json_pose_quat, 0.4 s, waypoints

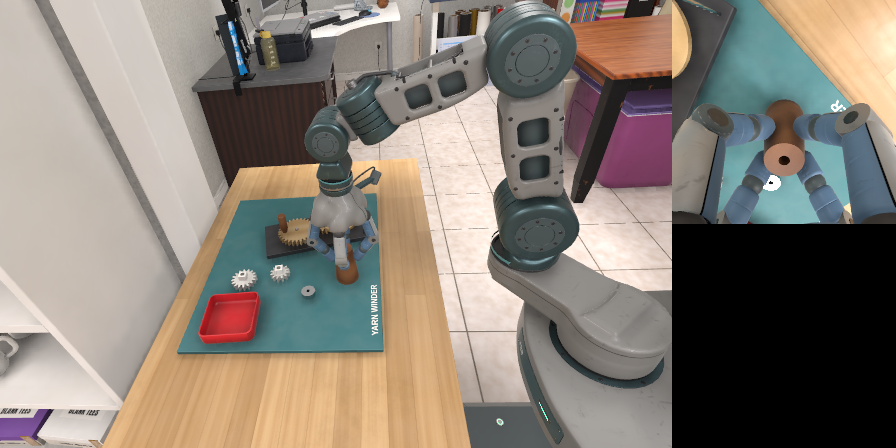R 480 -181 74, 0 0 -100, 1 100 0, 30, tips 0 -24 157, 25 0 157, 0 25 157, -24 0 156. Base. Camera 414 386 607, 10 -78 -62, -99 -5 -10
{"arm": {"position": [0.480, -0.181, 0.074], "rotation": [0.002, 0.003, 1.000, 0.000], "gripper": 0.030, "thumb": [0.000, -0.024, 0.157], "index": [0.025, 0.000, 0.157], "middle": [0.000, 0.025, 0.157], "ring": [-0.024, 0.000, 0.156]}, "base": [0.000, 0.000, 0.000]}

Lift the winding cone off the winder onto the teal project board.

{"arm": {"gripper": 0.098, "thumb": [0.000, -0.071, 0.164], "index": [0.102, 0.000, 0.154], "middle": [0.000, 0.071, 0.164], "ring": [-0.105, 0.000, 0.152]}}
